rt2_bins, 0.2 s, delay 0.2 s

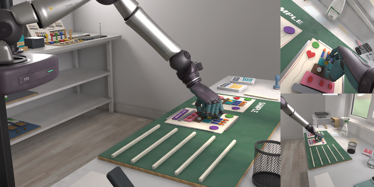R 642 334 767, 1 0 -100, 97 -23 1, 7, tips 18 31 107, 18 60 108, 7 45 66, -10 42 58, -22 41 53. Camera 870 -883 1216, -36 89 -28, 93 37 -1

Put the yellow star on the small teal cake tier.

0 128 128 133 131 139 127 224 128 124 129 127 131 128 128 128 128 128 128 128 128 128 128
